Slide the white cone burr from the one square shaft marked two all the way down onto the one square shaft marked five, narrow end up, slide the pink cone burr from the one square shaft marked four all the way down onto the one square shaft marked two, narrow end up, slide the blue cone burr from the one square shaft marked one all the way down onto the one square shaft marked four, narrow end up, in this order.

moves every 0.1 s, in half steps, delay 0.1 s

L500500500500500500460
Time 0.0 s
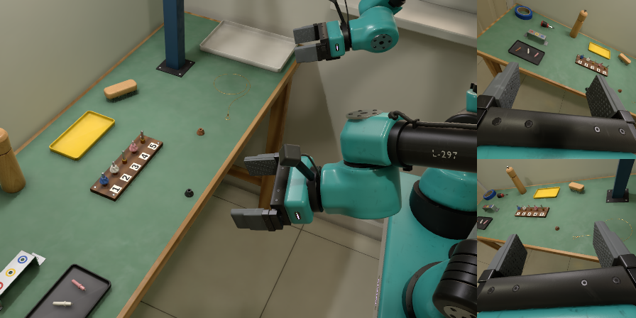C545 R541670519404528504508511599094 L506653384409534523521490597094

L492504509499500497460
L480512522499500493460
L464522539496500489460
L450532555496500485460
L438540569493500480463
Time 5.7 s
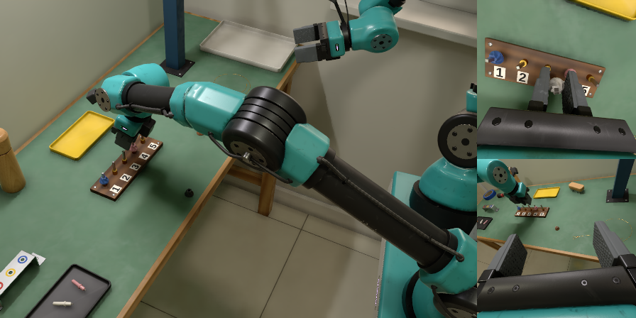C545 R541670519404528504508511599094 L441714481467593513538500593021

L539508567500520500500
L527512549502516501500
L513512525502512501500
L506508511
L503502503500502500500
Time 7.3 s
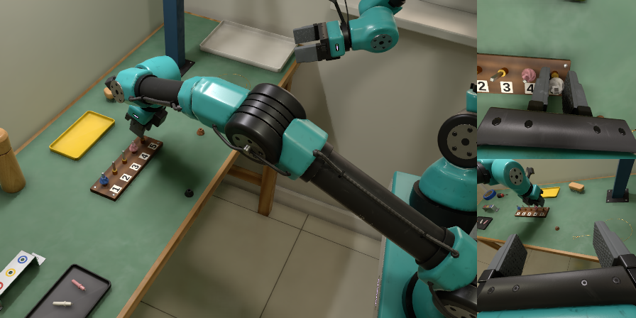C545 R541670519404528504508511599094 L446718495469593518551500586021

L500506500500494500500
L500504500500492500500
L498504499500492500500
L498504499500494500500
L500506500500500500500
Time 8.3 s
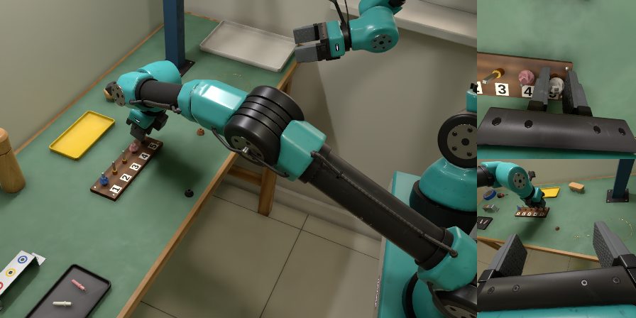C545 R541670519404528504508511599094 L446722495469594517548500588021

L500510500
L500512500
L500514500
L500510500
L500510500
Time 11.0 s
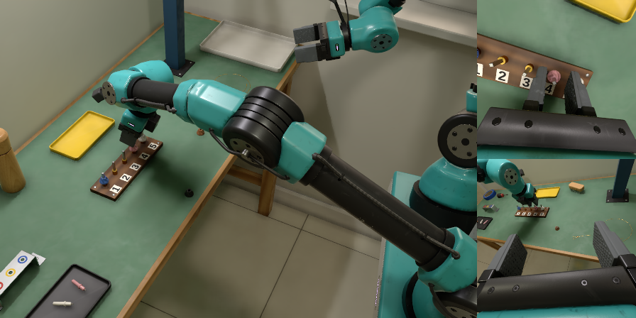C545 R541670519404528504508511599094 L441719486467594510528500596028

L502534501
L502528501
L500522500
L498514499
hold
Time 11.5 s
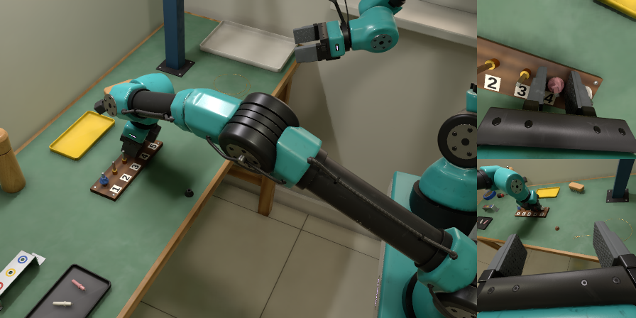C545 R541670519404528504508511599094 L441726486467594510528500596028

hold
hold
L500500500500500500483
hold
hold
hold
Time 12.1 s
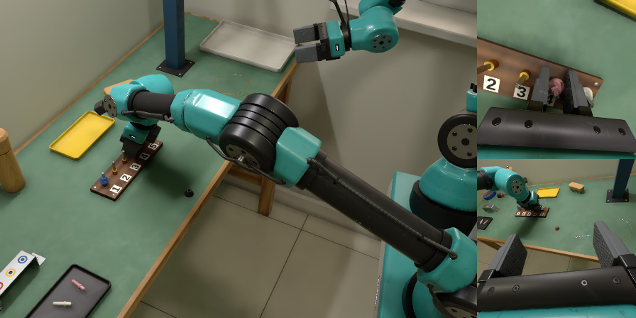C545 R541670519404528504508511599094 L441726486467594510528500596021

L501492498
L500478500
L500464500
L500454500
L500460496500502500500
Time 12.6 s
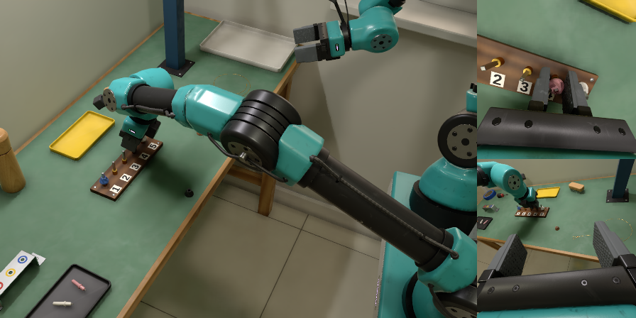C545 R541670519404528504508511599094 L441721486466594510528499596021

L497470488498506499500
L490480472500510500500
L485490448500514500500
L480496430501516498500
L478502425501516498500
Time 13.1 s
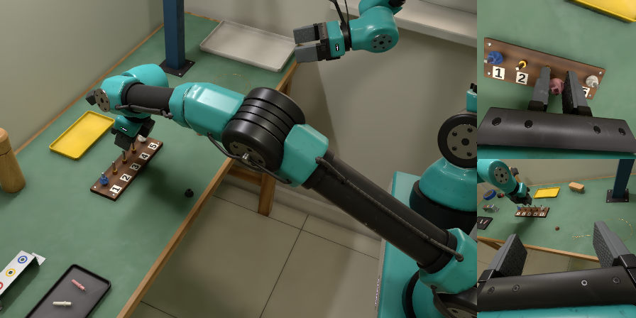C545 R541670519404528504508511599094 L438715475468594513538500593021

L482508440500514500500
L490514463500512500500
L496512483500508500500
hold
L500500500
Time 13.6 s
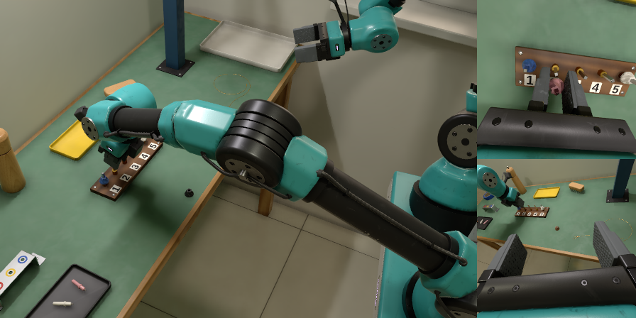C545 R541670519404528504508511599094 L435717466469594516546500589021

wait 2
L497502501
L494502504
L491504505
L489504504500502500500
L490504502
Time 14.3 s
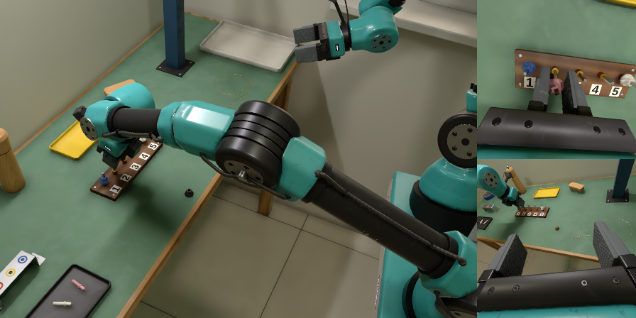C545 R541670519404528504508511599094 L434717466469594516546500589021

L492504503500502500500
L497508503
L499508502
L500506500502504501500
L500506500502506501500
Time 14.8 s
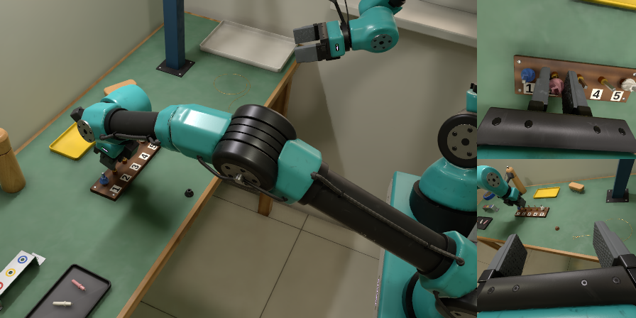C545 R541670519404528504508511599094 L433719467469594516548500588021

L500504500500508500500
L500504500498508499500
L500504500
L500506500500496500500
L500508500
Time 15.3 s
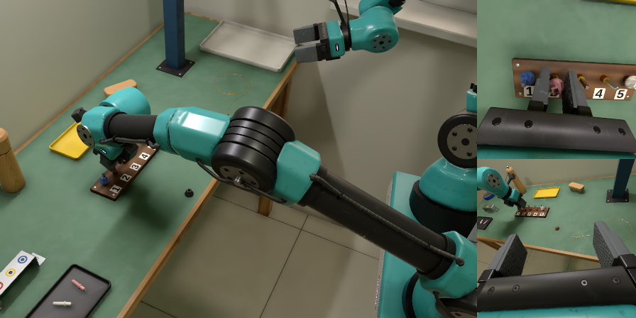C545 R541670519404528504508511599094 L433720467470594518552500585021

L500508500
L500510500
L500512500
L500512500
L500510500
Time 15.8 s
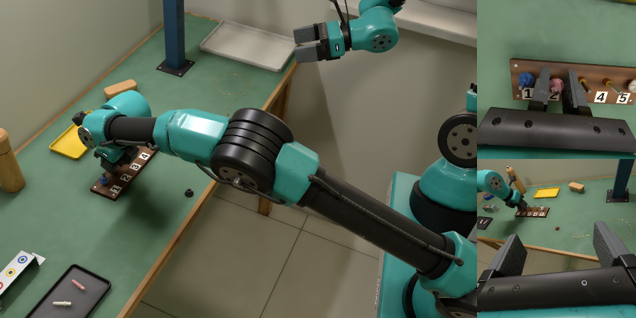C545 R541670519404528504508511599094 L433723467470594517551500586021

L500510500
L500512500
L500512500
L500510500
L500506500
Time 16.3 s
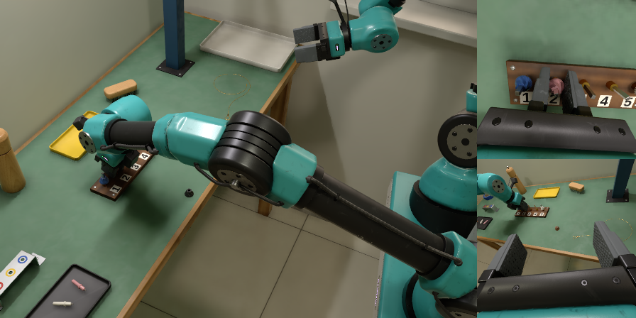C545 R541670519404528504508511599094 L433726467470594517551500586021

hold
hold
L500500500500500500510
L500500500500500500507
L500498500
hold
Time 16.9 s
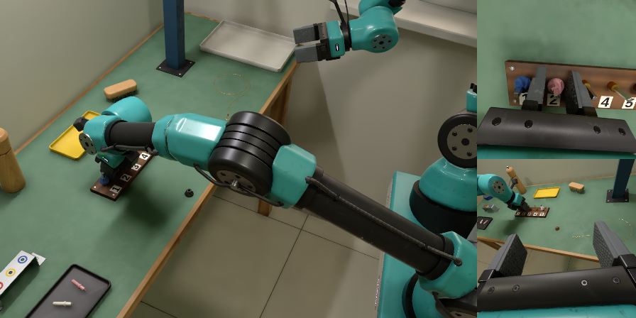C545 R541670519404528504508511599094 L433726467470594518551500586028

hold
hold
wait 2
L500486500
L500470500
L500460500
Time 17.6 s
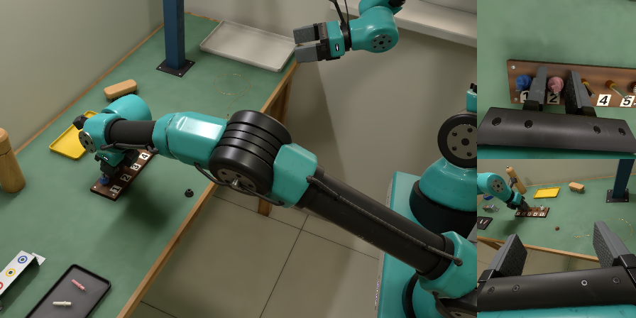C545 R541670519404528504508511599094 L433724467470594518551500586028

L498458499500498500500
L496464494500494500500
L493474486500488500500
L490486478500480500500
L488492473500474500500
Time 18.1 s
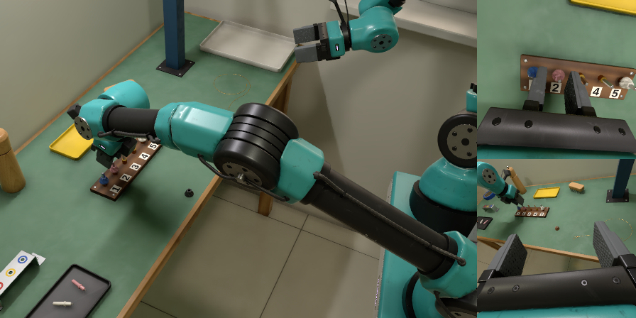C545 R541670519404528504508511599094 L431715464468594515542500591028

L487498470500472500500
L487504470500474500500
L489516476500480500500
L493526482500484500500
L498532490
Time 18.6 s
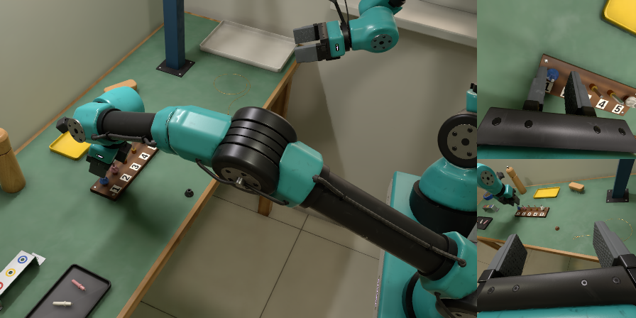C545 R541670519404528504508511599094 L428717458466594509523499597028

L501536498
L502534501
L502530501
L500520500
L500514500
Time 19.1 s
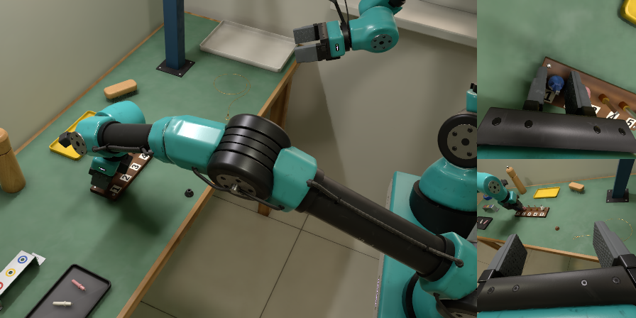C545 R541670519404528504508511599094 L428725457466594508521499598028

hold
hold
hold
L500500500500500500483
hold
hold
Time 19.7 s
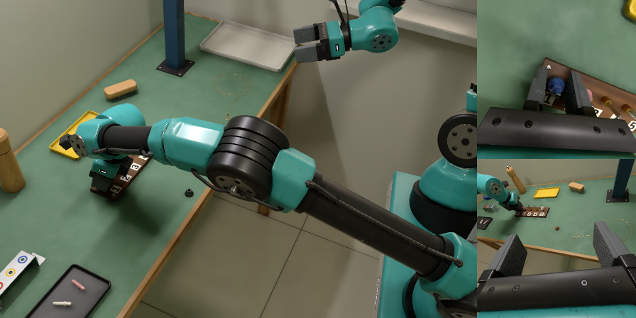C545 R541670519404528504508511599094 L428727457466594508521500598023

hold
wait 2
L498492499
L498478499
L498462499
L498452499
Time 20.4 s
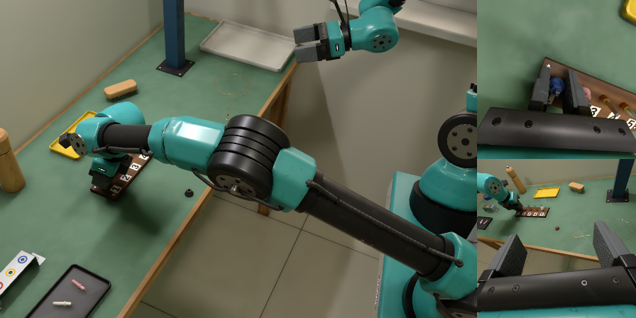C545 R541670519404528504508511599094 L428724457466594508521500598021

L501456503500496500500
L503468508499488502500
L513482525497480501500
L523488543498472499500
L530494556500468500500
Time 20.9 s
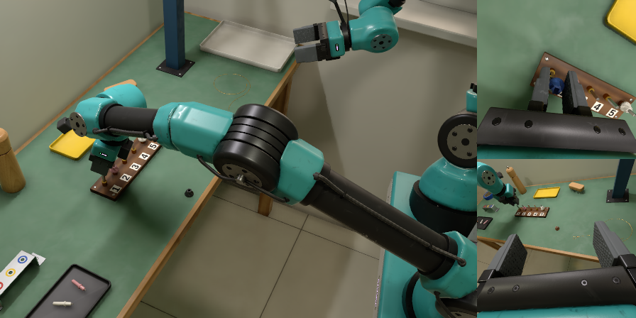C545 R541670519404528504508511599094 L430715460465594503510500600021

L532498557499468502500
L532498557499466502500
L531500559500466500500
L531504559500466500500
L532506557499468502500
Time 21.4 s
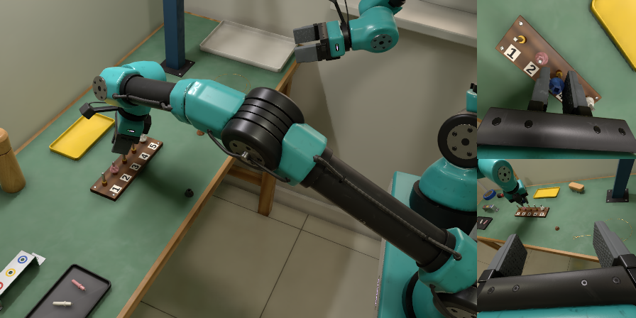C545 R541670519404528504508511599094 L438714475466594494481500598021

L529508549499470502500
L518512529498476499500
L508512512498486499500
hold
hold
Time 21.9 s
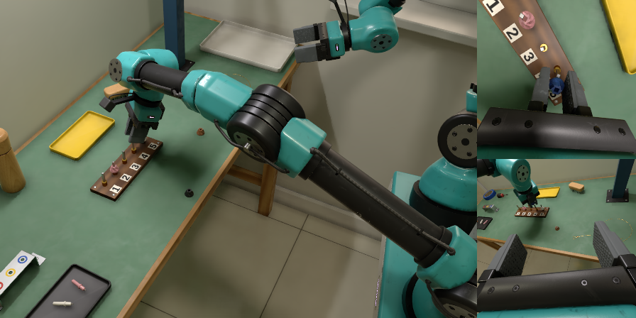C545 R541670519404528504508511599094 L444717485468594485458501591021

hold
L497502501502500501500
L494504499502498501500
L493506497
L493506497500498500500
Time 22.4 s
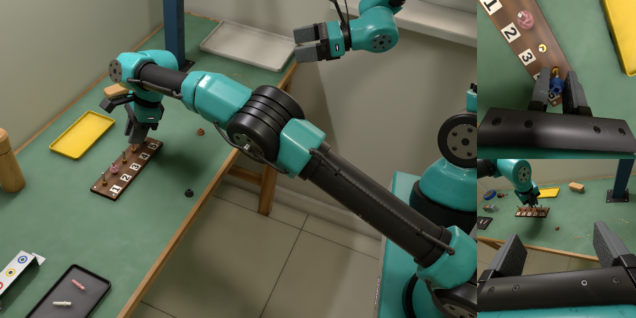C545 R541670519404528504508511599094 L444717485468594485457500590021

L492506499500496500500
L492506499
L494506498
L499508497
L500508500500502500500
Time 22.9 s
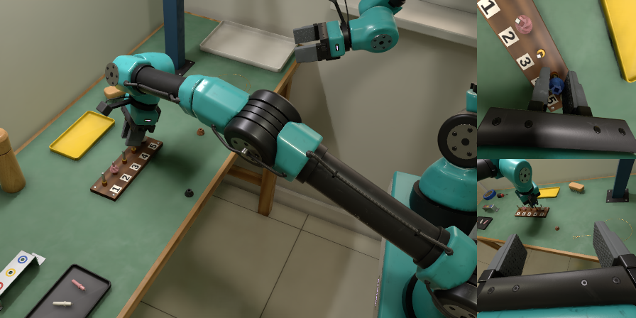C545 R541670519404528504508511599094 L442719485468594485456500590021

L500506500500506500500
L500504500500508500500
L500504500500508500500
L500504500500502500500
L500504500500496500500
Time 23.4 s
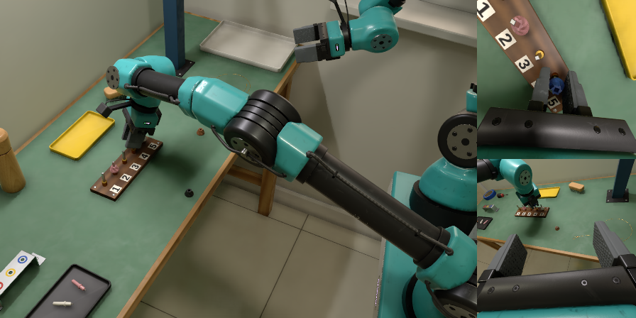C545 R541670519404528504508511599094 L442721485468594486460500592021

L500508500
L500510500
L500510500
L500510500
L500510500
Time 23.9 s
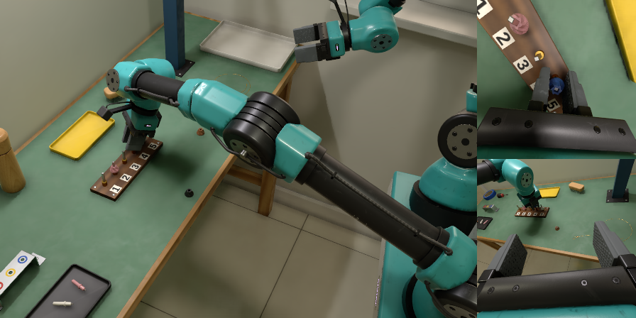C545 R541670519404528504508511599094 L442723485468594486459500591021

L499512502
L499512502
L499510502
L500512500
L499510502
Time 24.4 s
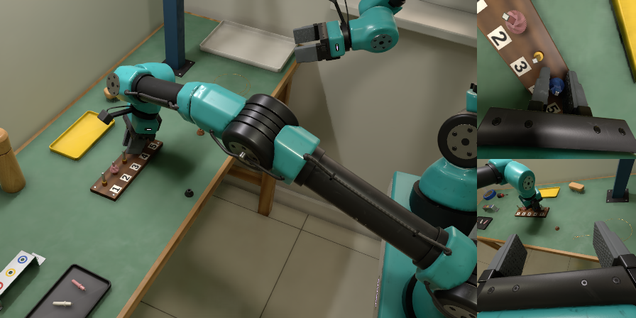C545 R541670519404528504508511599094 L442726485468594486459500591021

hold
L499502502
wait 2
L499500502500500500510
L499500502500500500507
L499498502
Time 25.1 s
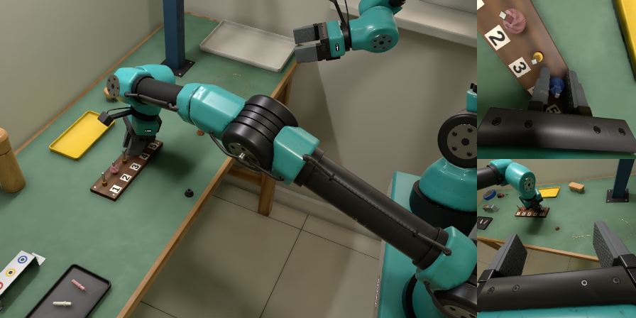C545 R541670519404528504508511599094 L442727485468594485459500591025

L502496501
L502488501
L500478500
L498462499
L498454499
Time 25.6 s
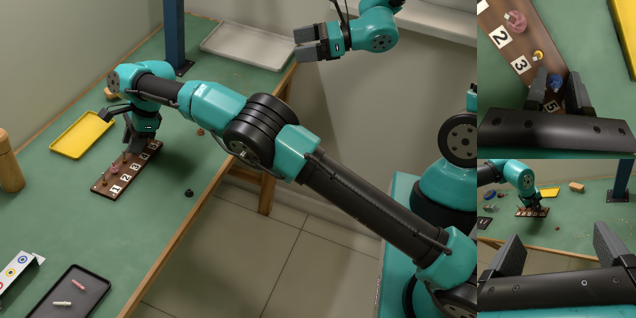C545 R541670519404528504508511599094 L442723485468594485459500591028

L500456500
L500468500
L500482500
L500494500
hold
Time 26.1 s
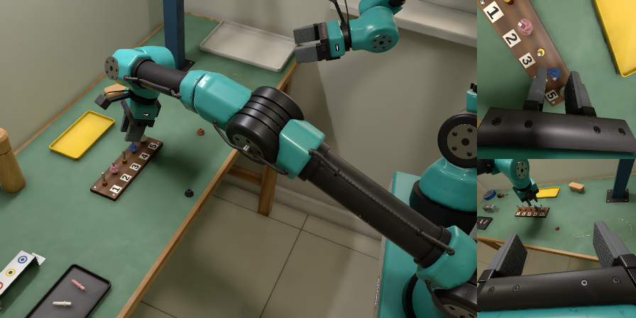C545 R541670519404528504508511599094 L442714485468594486459500591028

hold
L502478496500500500540
L505452493500500500540
L516432487500500500540
L529426482500500500540
L540428474500500500540
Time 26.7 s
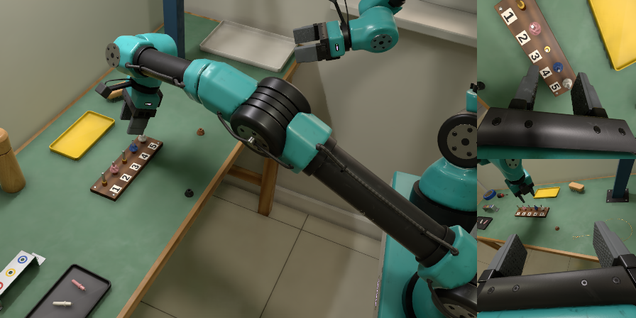C545 R541670519404528504508511599094 L445703483468594486459500591052

L547434466501500498538
L545452467
L540466474
L523482486
hold
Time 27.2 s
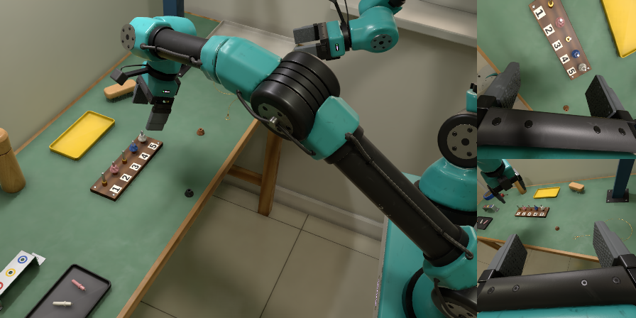C545 R541670519404528504508511599094 L456689475468594486459499591094

hold
hold
hold
hold
hold
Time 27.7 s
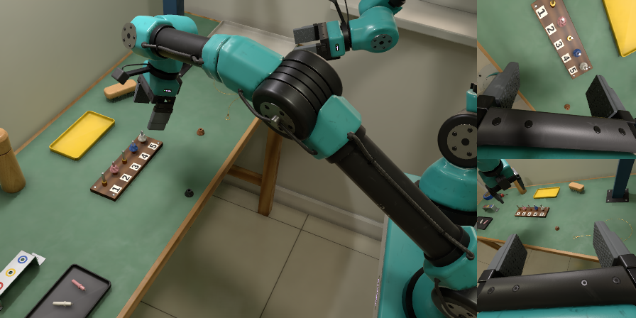C545 R541670519404528504508511599094 L456689475468594486459500591094

hold
hold
hold
hold
hold
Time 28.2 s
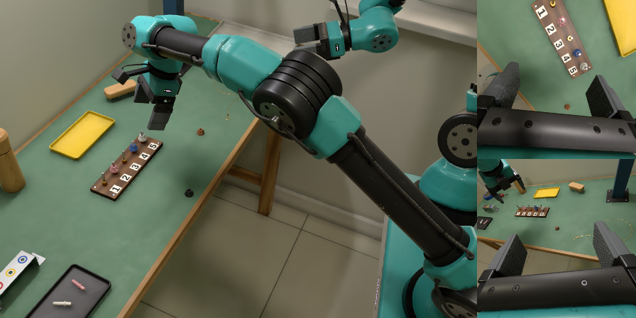C545 R541670519404528504508511599094 L456689475469594486459500591094

done
